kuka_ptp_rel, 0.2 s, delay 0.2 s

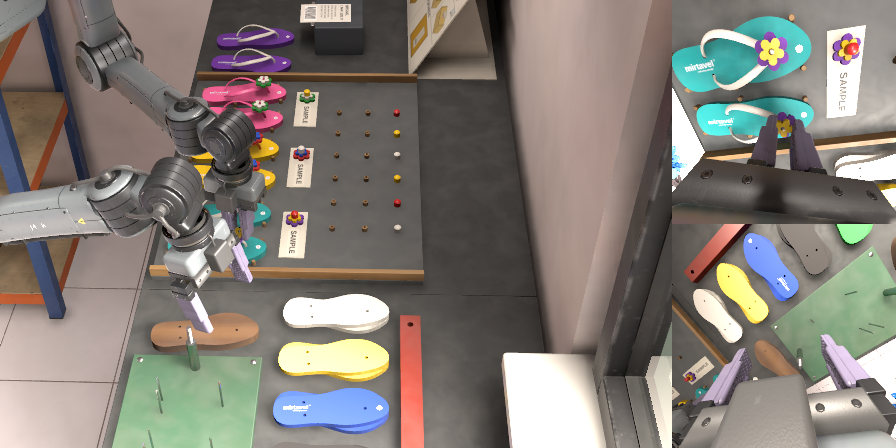R joints 18 -6 -16 97 0 -101 17, 545 -89 1005, 24 8 -97, 1 -100 -8, 94. L joints -4 5 -20 104 19 -99 -79, 392 161 868, 0 0 -100, 99 17 0, 20. Torso joints 549. Base. Camera 1195 -847 2080, -37 62 -69, 87 50 -1

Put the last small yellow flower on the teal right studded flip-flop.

L: GRIP(35.4)
